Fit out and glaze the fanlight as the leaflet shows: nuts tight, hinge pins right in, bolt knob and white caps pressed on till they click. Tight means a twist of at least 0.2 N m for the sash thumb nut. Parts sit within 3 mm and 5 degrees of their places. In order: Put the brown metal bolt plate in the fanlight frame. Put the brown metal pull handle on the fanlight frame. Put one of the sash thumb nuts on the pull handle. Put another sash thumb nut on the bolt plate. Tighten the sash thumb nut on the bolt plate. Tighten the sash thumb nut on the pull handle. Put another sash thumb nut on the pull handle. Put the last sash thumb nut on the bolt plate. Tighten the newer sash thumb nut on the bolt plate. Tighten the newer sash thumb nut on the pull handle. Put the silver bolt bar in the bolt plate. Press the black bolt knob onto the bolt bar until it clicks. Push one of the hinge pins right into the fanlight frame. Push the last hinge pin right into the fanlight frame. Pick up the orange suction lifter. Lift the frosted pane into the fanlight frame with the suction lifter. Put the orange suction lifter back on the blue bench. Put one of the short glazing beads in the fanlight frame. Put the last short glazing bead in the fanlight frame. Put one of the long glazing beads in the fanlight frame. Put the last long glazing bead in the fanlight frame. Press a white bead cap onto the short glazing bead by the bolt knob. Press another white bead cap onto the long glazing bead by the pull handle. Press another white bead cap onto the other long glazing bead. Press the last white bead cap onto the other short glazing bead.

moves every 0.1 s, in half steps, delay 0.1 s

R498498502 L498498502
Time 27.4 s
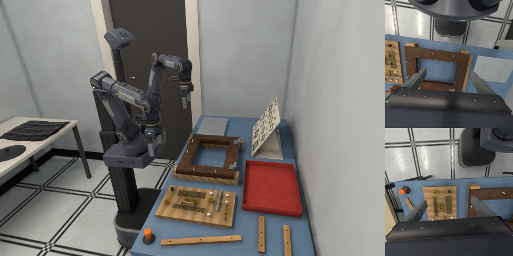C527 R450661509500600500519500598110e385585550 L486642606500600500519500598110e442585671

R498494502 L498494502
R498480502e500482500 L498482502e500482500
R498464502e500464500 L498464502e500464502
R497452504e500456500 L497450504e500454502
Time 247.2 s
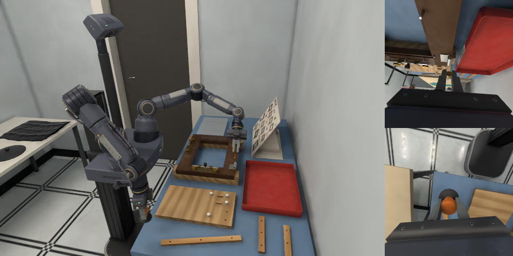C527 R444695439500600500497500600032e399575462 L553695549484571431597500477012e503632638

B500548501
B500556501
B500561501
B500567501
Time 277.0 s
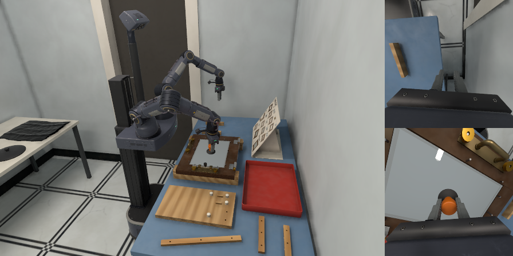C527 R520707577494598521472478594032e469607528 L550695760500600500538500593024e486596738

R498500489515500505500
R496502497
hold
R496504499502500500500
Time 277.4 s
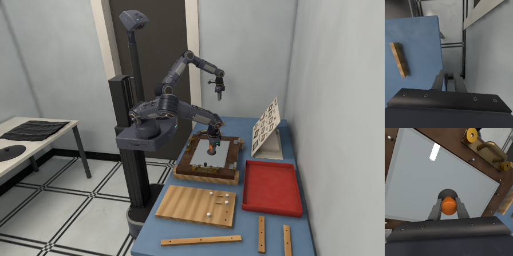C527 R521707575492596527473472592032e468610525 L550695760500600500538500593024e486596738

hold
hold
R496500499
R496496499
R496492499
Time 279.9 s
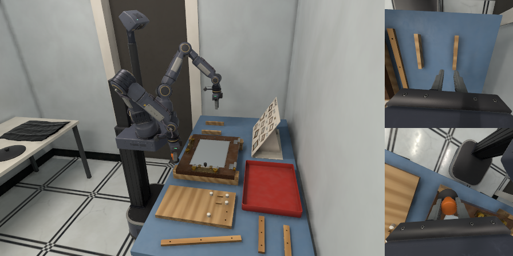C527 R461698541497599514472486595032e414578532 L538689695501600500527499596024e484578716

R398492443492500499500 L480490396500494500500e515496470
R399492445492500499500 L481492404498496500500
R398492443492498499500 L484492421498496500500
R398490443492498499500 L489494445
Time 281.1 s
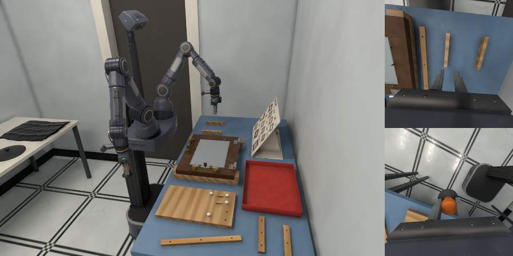C527 R407694509500600501471499596032e407568549 L534687671501600500523500597024e488577708

R498498500
R498498502498500500500
hold
hold
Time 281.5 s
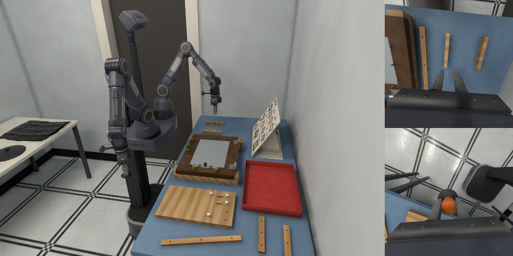C527 R406694509500600500471500596032e407568549 L534687671501600500523500597024e488577708

hold
hold
R502500502 L500498502
L501500504
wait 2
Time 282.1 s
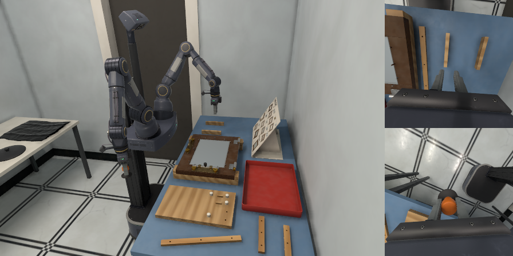C527 R407694509500600500471500596032e407568549 L534687672501600500523500597024e488577708

hold
B500497502
B500490506
B500479513
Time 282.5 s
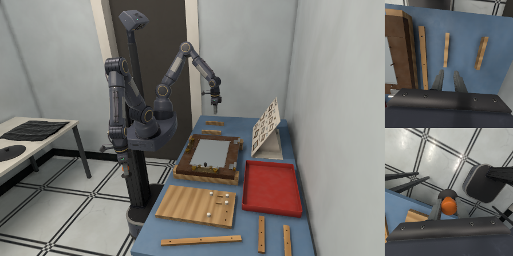C527 R407694508500600500471501596032e407568548 L534688672501600500522500597024e487577707

B500467520
B500456527
B500447531
B500441536
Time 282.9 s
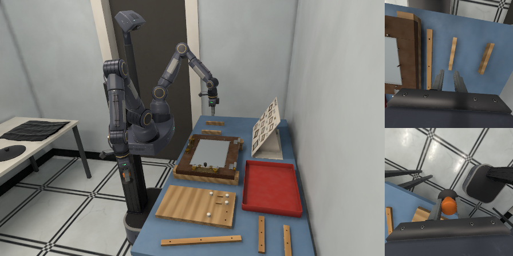C527 R413694491500600500464500593032e410568530 L527688663501600500515500599024e478577695

B500437538
B501433541
B501433541
B501434540
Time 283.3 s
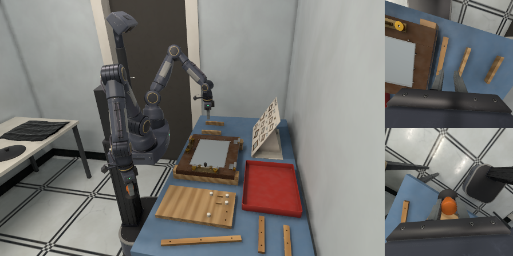C527 R425694464500600500453500588032e417568503 L518687648501600500503500600024e465577674

B501439537
B501442536
B500451530
B500460524
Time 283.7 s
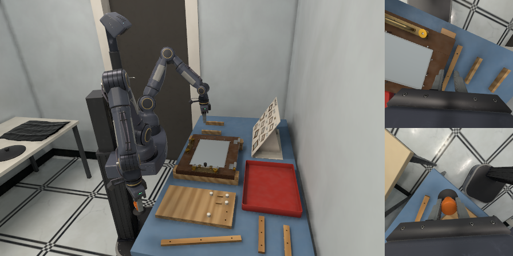C527 R438694441500600500444500583032e426568480 L512687634501600500493500600024e456577656

B500470518
B500482511
hold
hold
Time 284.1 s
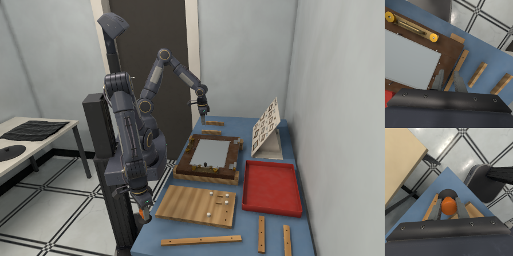C527 R444694434500600500441500581032e430568472 L510687630501600500489500599024e454577649

R498500502 B500500500
R500518500
R503542496502502502500
R502566498504504503500
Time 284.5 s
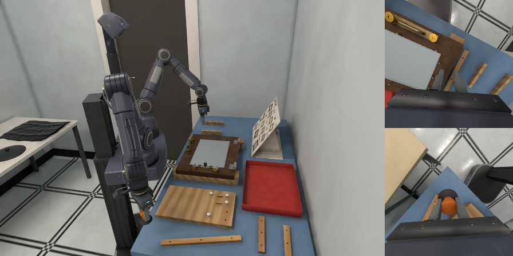C527 R444698434500600500442499581032e430570467 L510687630501600500489500599024e454577648

R504584499503506505500
R504592499505506505500
R506590499505506505500
R504570499
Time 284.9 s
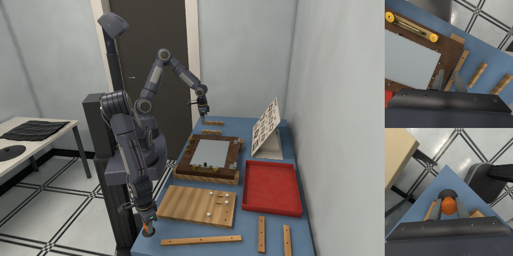C527 R445717434496600505445494584032e433584450 L510687630501600500489500599024e454577648

R502544500500502502500
R498522502
hold
R498498502
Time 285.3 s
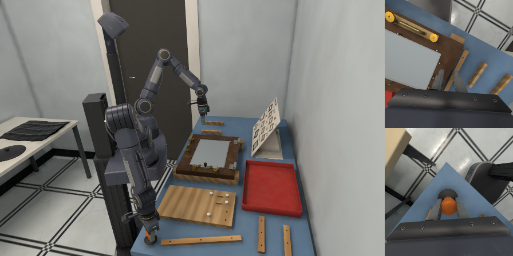C527 R446724434495600505446494584032e436589445 L510687630501600500489500599024e454577648

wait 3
R498500500
R498504500
R498508502
R500508502
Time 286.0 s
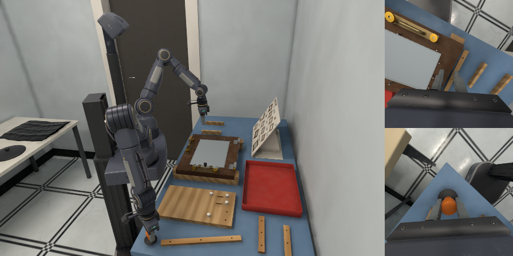C527 R446724434495600505446493584032e436590444 L510688630501600500489500599024e454577648

R500508500
R498508500
R498498502
hold
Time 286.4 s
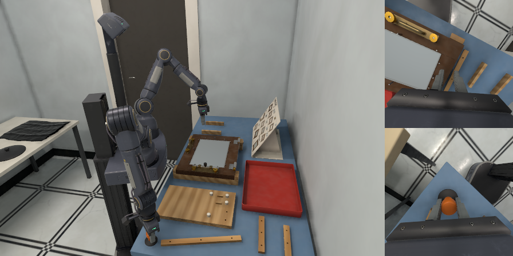C527 R446726434496600505446494584032e436591444 L510688630501600500489500599024e454577648

hold
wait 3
R498498502500502500516
hold
R497498504
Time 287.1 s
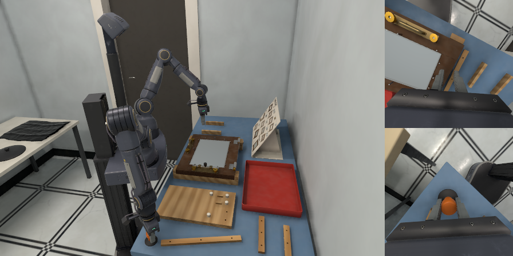C527 R446726434496600505447494584032e436591444 L510687630501600500489500599024e454577648

hold
hold
R500500500
hold
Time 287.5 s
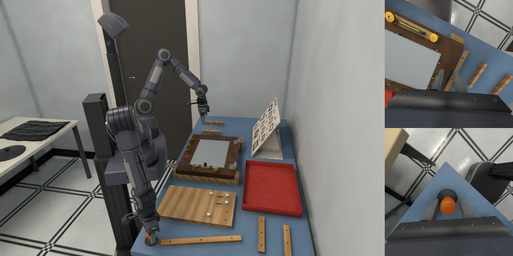C527 R446725434495600505447494584048e437591444 L510688630501600500489500599024e454577648

hold
hold
R498480502
R498460502
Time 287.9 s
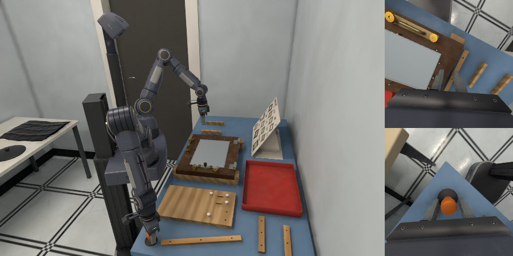C527 R446724434495600505447493584048e436590445 L510688630501600500489500599024e454577648

R498436500
R498420502
R498412502
R498414502
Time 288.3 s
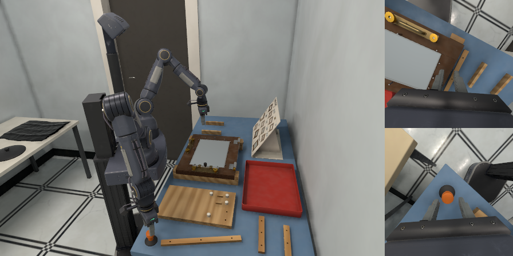C527 R446709434495600504447494585048e432578456 L510688630501600500489500599024e454577648

R498434502
R498454502
R498478500
R498492500
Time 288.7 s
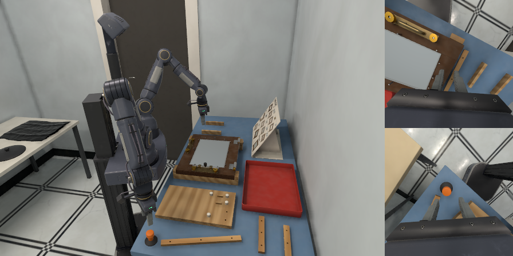C527 R446698434495600505447494584048e431571465 L510688630501600500489500599024e454577648

hold
hold
B503497500
B513490501
B525481503
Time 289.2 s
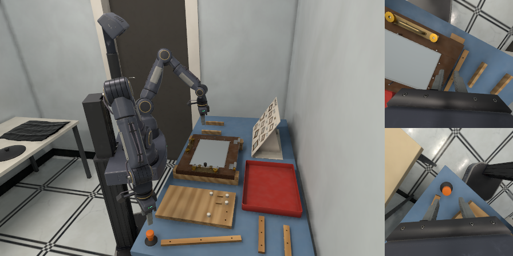C527 R446698434496600505447494584048e433571464 L510687630501600500489500599024e456577647

B535473504
B540469504
B539470504
B533475503
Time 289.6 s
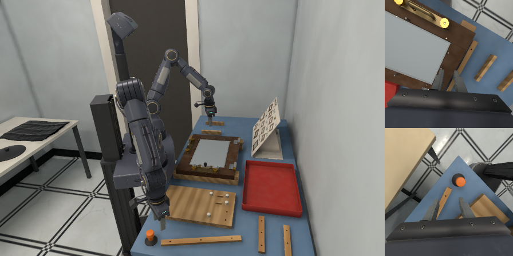C527 R464698424495600505446493584048e451571454 L526688621501600500488500599024e472577637

B521483502
hold
hold
hold
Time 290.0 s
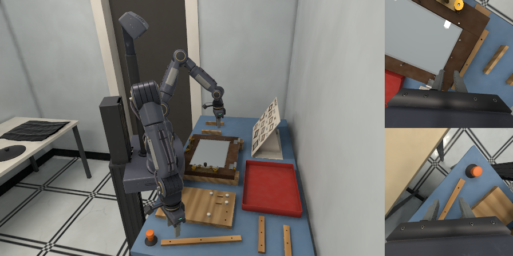C527 R473698419495600505445493584048e457571451 L534687616501600500488500599024e477577634

hold
hold
hold
hold
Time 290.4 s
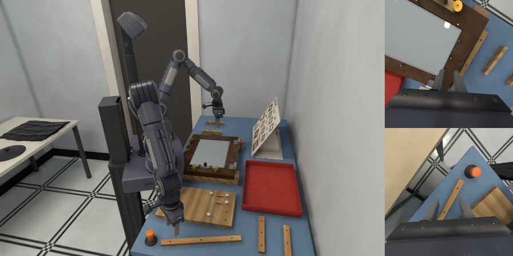C527 R473698419495600505445493584048e458571451 L534688616500600500488500599024e477577634

R519504509500496500490 L493502519
R544510515498490500500 L489504541
R571516526498484498500 L483508566
R590520533498478498500 L478512584
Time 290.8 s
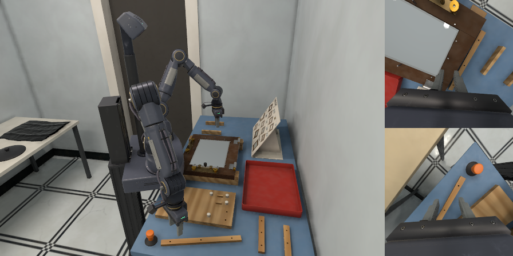C527 R479700422495600504442494581038e460573448 L532688622501600500488500599024e475577636

R600522534500476498500 L477514594
R602522533498478498500 L476512595
R600524534498478498500 L476512597
R600524534498476498500 L476512595
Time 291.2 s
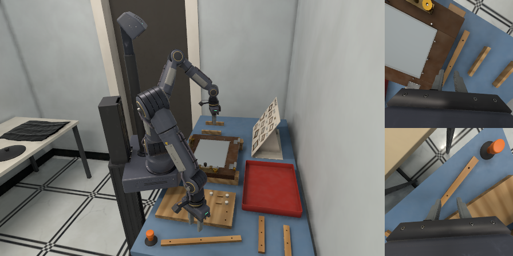C527 R500705429496600502429495570038e469579442 L528691641501600500488500599024e470579642

R600524534498476498500 L475512593
R600522534499478496500 L478512588
R598522534501478496500e560544481 L483508568
R598522534500478498500e561546484 L486506546
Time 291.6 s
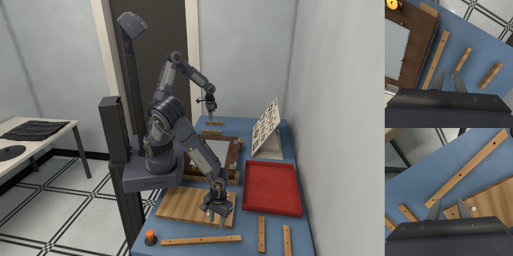C527 R522710436497600501418497557038e482587438 L523694661501600500488500599024e467582647

R602524533498478498500e566550490 L492502525
R602524535499478496500
R600524534501476496500 L498498500
R598522532500476498500
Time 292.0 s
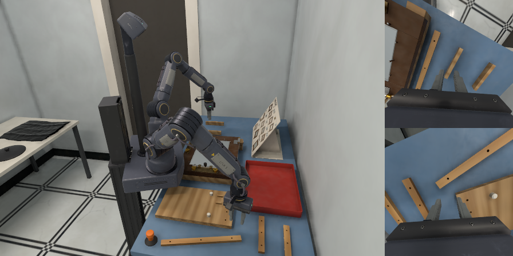C527 R544715444498600501410498543038e497598437 L522695665501600500488500599024e467582648

R598522532498478498500
R594522533499480496500
R575516526499482496500
R550510518500488498500
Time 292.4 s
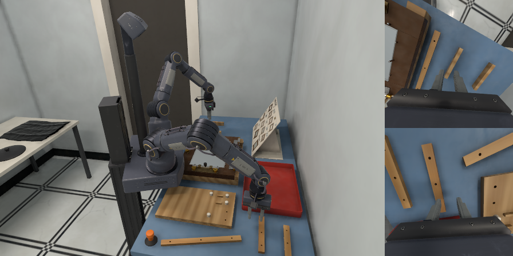C527 R564721451499600500404499528038e509609440 L522695665501600500488500599024e467582648

R527504510500494498500
hold
hold
hold
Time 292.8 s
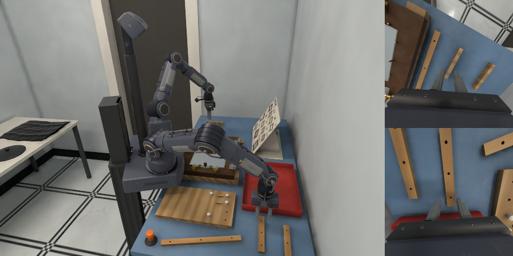C527 R570722453500600500403500523038e512611441 L522694665501600500488500599024e467582648

hold
hold
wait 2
R494514501
R491530503
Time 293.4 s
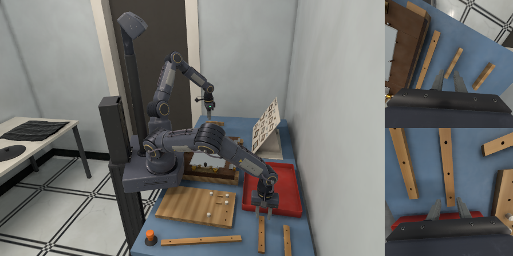C527 R569723452500600500403500523038e512611441 L522694665501600500488500599024e467582648

R491536503
R496532501
R498518500
hold
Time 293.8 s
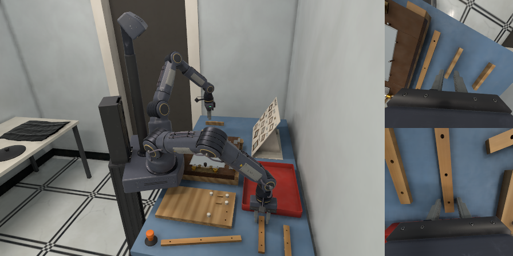C527 R568729453500600500403500523038e514615441 L522694665501600500488500599024e467582648

hold
R498498500500500500473
hold
hold
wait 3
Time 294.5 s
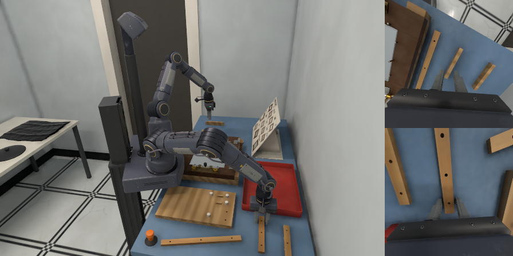C527 R568729453500600500403500523024e514615441 L522694665501600500488500599024e467582648

hold
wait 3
R498476500
R498448500
R497420504
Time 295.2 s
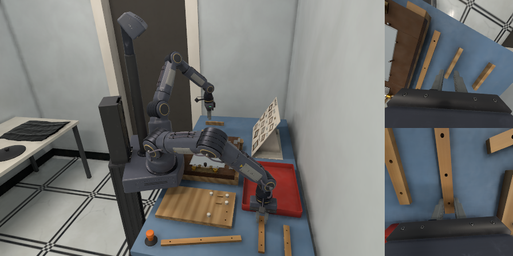C527 R568726453500600500403500524023e512612441 L522694665501600500488500599024e467582648

R496404512500502500500e469444505
R495408534500508500500
R491422557500514500500
R487454581500522500500
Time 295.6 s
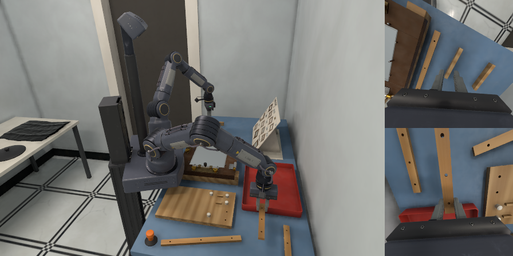C527 R568708458501600500404501527023e507599444 L522694665501600500488500599024e467582648

R484474599500530500500
R483490605500532502500
R482496609502530500500
R483500607502530500500
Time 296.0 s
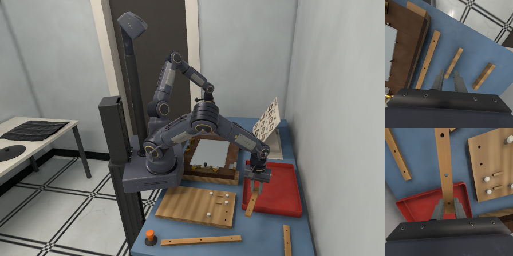C527 R565703479500600499412501547023e510594455 L522695665501600500488500599024e467582648

R483498607500530500500e530494551
R482498609500530500500
R483500607500530500500
R483500607500530500500
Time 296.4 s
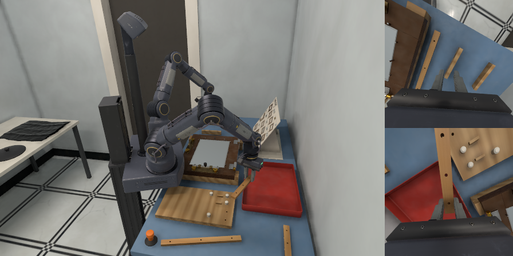C527 R561703502500600500424501565023e516592467 L522695665501600500488500599024e467582648

R482498609502530500500
R483498607502530500500
R483498607500532500500
R485498607500530500500e520508576
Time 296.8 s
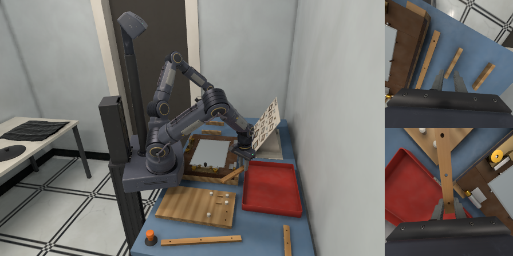C527 R558703525500600500441500580023e521591483 L522695665501600500488500599024e467582648

R485498607500530500500e516512574
R482498609502530500500
R482498609502530498500
R483498605500530498500
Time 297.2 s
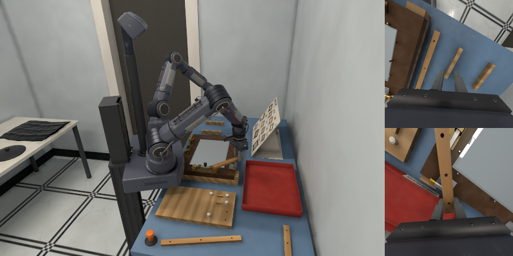C527 R555703548500600500460500592023e523594499 L522695665501600500488500599024e467582648

R483500605500530500500
R483500607502530500500
R482498609502530500500
R483498605500530500500e493530580
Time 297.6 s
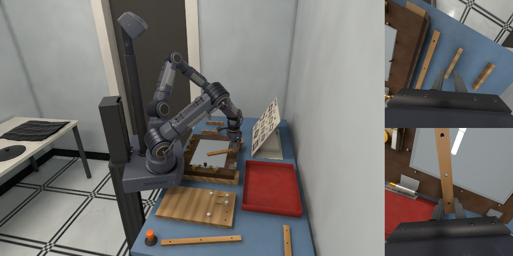C527 R551703571500600500482500598023e522597518 L522695665501600500488500599024e467582648

R483498607500530498500e491534582
R483498607502530498500
R483498607502532500500
R484500599500532500500
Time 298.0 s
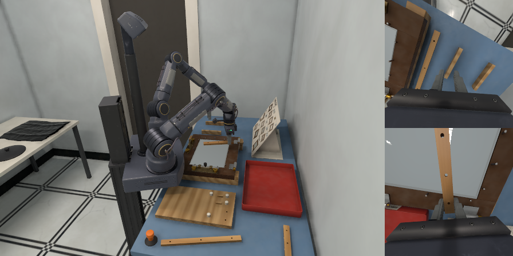C527 R548703594500600500504500600023e519605535 L522695665501600500488500599024e467582648

R486502589500532498500
R489506567502520498500
R492508547502508500500
R496506522
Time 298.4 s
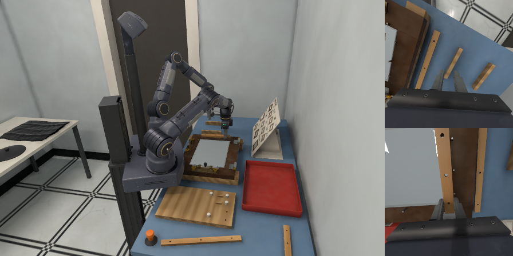C527 R545704612500600500523500597023e515614548 L522695665501600500488500599024e467582648

hold
hold
hold
hold
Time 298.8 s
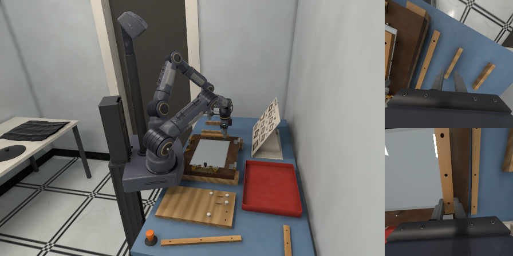C527 R545705613500600500523500597023e514615548 L522695665501600500488500599024e467582648

hold
hold
hold
hold
R499496496
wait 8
R496500497
R494504497500502500500
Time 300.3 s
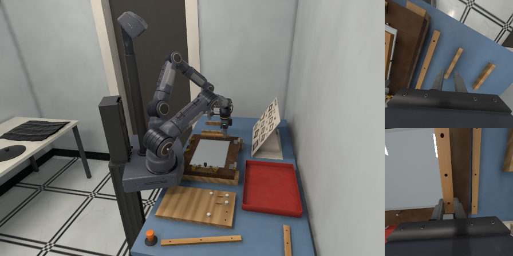C527 R545705613500600500523500597023e514614548 L522695665501600500488500599024e467582648

R496508499
R496508499
R498508498
R498508498502500498500
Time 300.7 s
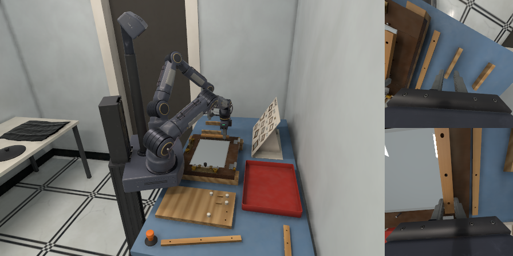C527 R545707613500600500523500597023e514615549 L522695665501600500488500599024e467582648

R498508498
R498508498
R498510498
R498510498
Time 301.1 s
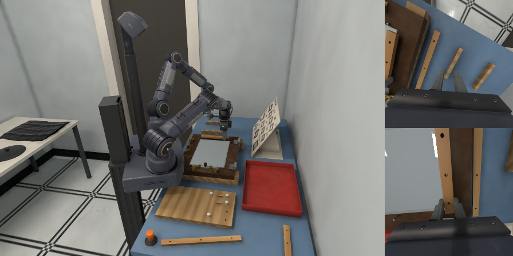C527 R545709613501600500523499597023e515616549 L522695665501600500488500599024e467582648

R498508498
R498510498
R498510498
R498508498
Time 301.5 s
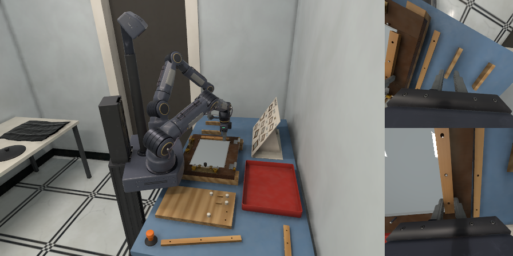C527 R545711613501600500523499597023e515618549 L522695665501600500488500599024e467582648

R498508498
R499512496
R498498498
hold
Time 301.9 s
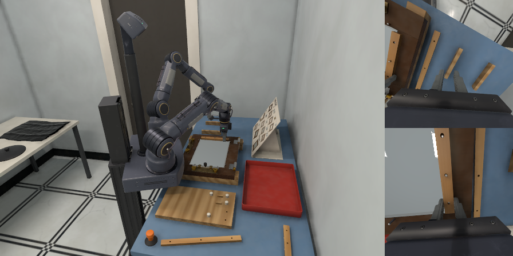C527 R545712613500600501523499597023e515618549 L522695665501600500488500599024e467582648

hold
hold
hold
hold
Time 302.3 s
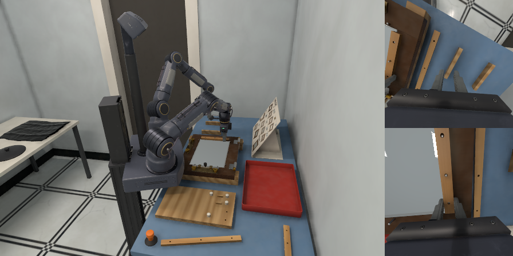C527 R545712613500600500523499597023e515618549 L522695665501600500488500599024e467582648

R499498496500500500514
R496498497500500500508
hold
hold
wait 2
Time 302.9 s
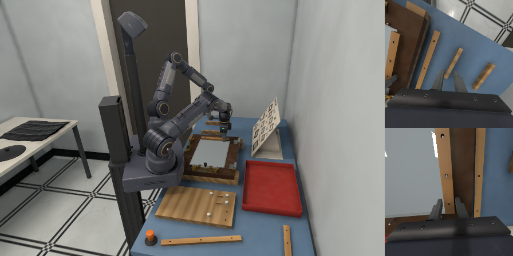C527 R544712613500600500523500597031e515617549 L522695665501600500488500599024e467582648

hold
R499476492
R503458482500498500500
R512458453500490500500
R521472422500480500507
